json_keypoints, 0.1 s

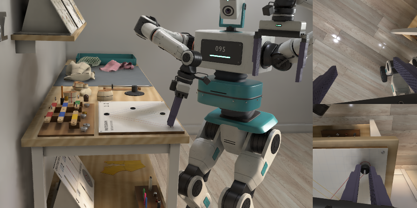R 439 -26 36, 16 -20 -97, 77 63 0, 19. L 426 370 272, 0 0 -100, 0 -100 0, 128. Base. Camera 1542 821 452, -74 -62 -24, -65 76 3
{"right": {"points": [419.4, -1.4, 151.5, 424.1, -37.9, 35.7, 454.1, -13.4, 35.6]}, "left": {"points": [426.2, 370.1, 392.5, 426.4, 296.0, 272.5, 426.1, 444.0, 272.4]}, "base": [0.0, 0.0, 0.000]}

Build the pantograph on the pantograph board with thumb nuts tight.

{"right": {"points": [419.3, -1.5, 146.5, 431.1, -32.2, 30.6, 447.0, -19.2, 30.6]}, "base": [0.0, -0.1, 0.000]}
